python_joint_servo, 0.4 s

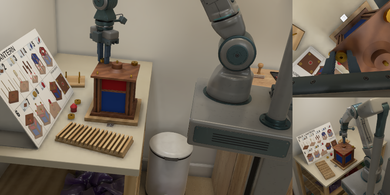R joints 1 28 -12 109 8 44 102, 533 -83 188, 0 0 -100, -87 50 0, 25. Torso joints 549. Base. Camera 171 1045 619, 14 -89 -44, -98 -20 8
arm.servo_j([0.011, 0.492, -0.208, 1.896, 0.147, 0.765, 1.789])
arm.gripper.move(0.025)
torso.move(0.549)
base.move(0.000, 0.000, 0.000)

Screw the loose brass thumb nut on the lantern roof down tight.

arm.servo_j([-0.098, 0.507, -0.348, 1.895, 0.240, 0.778, 2.254])
arm.gripper.move(0.040)
